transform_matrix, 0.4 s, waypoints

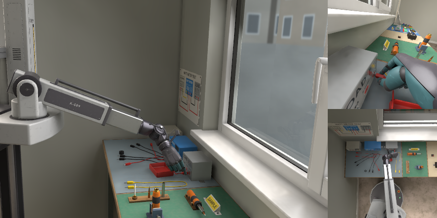R 718 166 38, 49 15 -86, 31 -95 1, 0, tips 13 42 122, 17 63 122, 7 33 71, -8 29 64, -17 31 57. Base. Camera 767 -1365 678, -10 97 -22, 99 11 4
matrix: 0.818 0.307 0.486 0.718 0.269 -0.952 0.148 0.166 0.508 0.010 -0.861 0.038; gripper: 0.000; thumb: 0.013 0.042 0.122; index: 0.017 0.063 0.122; middle: 0.007 0.033 0.071; ring: -0.008 0.029 0.064; little: -0.017 0.031 0.057
base: 0.000 0.000 0.000

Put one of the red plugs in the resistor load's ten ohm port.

matrix: 0.822 0.291 0.489 0.720 0.256 -0.957 0.139 0.168 0.508 0.011 -0.861 0.037; thumb: 0.024 0.087 0.086; index: 0.026 0.015 0.093; ring: -0.008 0.029 0.063; little: -0.016 0.031 0.059
